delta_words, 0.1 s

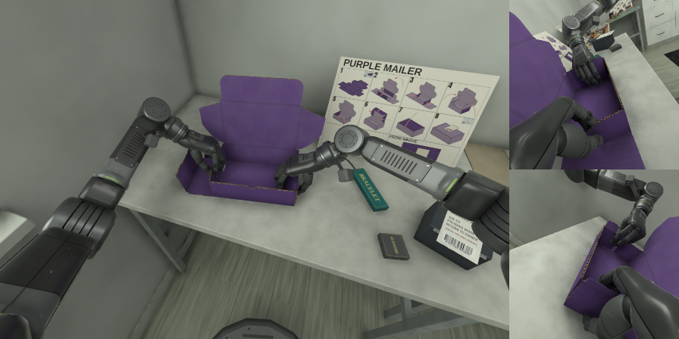R 105 526 388, -12 99 -9, -98 -10 19, 27, tips 15 26 123, 21 69 126, 4 69 124, -13 72 121, -27 68 109. L -129 498 437, 15 97 -20, -99 14 -6, 0, tips 16 -43 124, 25 -54 127, 7 -54 124, -10 -43 55, -22 -42 51. Base. Head 3 44. Camera 544, 0 75 67, 100 0 0

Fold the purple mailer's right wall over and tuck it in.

R right 3 up 2 tipaway 1 tipleft 1 close 19t502516495i500484495m500496499r500499500l500498500 L down 4 near 1 tipaway 0t507467483i496514495m498519487r500500500l500500500 B500500500
